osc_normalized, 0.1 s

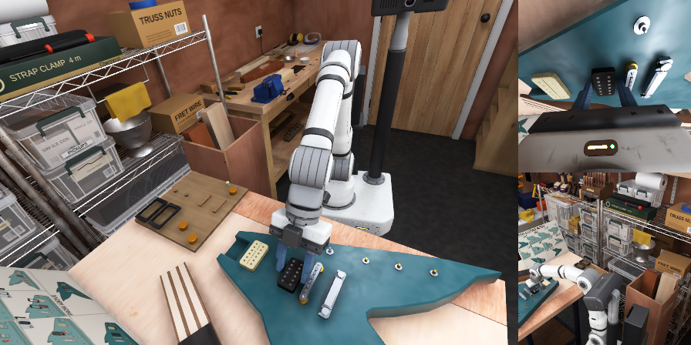R 589 -46 62, 41 -11 -91, 26 97 0, 46. Base. Camera 877 42 561, -72 -32 -61, -31 94 -13

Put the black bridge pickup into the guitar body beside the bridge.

[0.000, 0.000, 0.053, 0.000, 0.000, 0.000, 0.16, 0.000, 0.000, 0.000]
